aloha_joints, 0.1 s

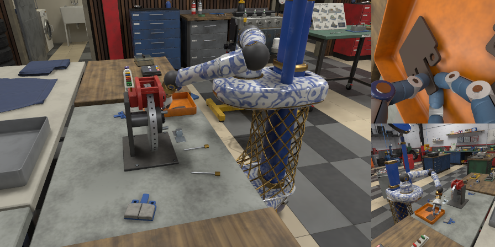R joints -73 88 -69 113 59 37 -109, 493 -23 801, 21 -66 -72, 4 74 -67, 8, tips 0 -14 147, 11 4 147, -6 8 146. Torso joints 540. Base. Camera 630 1158 1318, -20 -87 -46, -97 23 -1
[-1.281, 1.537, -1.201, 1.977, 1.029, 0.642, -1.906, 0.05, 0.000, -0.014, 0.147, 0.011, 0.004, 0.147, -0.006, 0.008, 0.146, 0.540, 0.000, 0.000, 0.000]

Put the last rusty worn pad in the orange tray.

[-1.266, 1.530, -1.187, 1.974, 1.041, 0.638, -1.916, 0.00, 0.000, -0.008, 0.145, 0.009, 0.002, 0.146, -0.007, 0.003, 0.145, 0.539, 0.000, 0.000, 0.000]
